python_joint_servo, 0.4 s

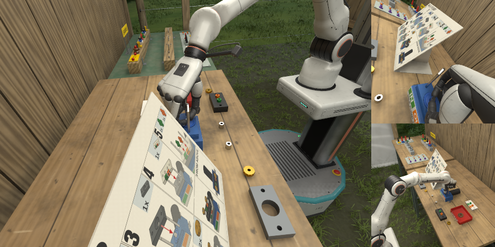R joints -12 31 82 20 41 -56, 750 238 71, 0 5 -100, 79 61 3, 3, tips 24 48 154, 26 82 157, 9 64 89, -15 61 79, -31 59 72. Torso joints 432. Camera 826 693 439, -12 -77 -63, -98 20 -6
arm.servo_j([-0.210, 0.542, 1.439, 0.357, 0.712, -0.980])
arm.gripper.move(0.003)
arm.move_thumb(0.024, 0.048, 0.154)
arm.move_index(0.026, 0.082, 0.157)
arm.move_middle(0.009, 0.064, 0.089)
arm.move_ring(-0.015, 0.061, 0.079)
arm.move_little(-0.031, 0.059, 0.072)
torso.move(0.432)

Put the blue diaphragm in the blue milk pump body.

arm.servo_j([-0.210, 0.521, 1.406, 0.307, 0.766, -0.951])
arm.gripper.move(0.012)
arm.move_thumb(0.024, 0.043, 0.154)
arm.move_index(0.025, 0.090, 0.156)
arm.move_middle(0.009, 0.063, 0.097)
arm.move_ring(-0.015, 0.060, 0.081)
arm.move_little(-0.031, 0.058, 0.074)
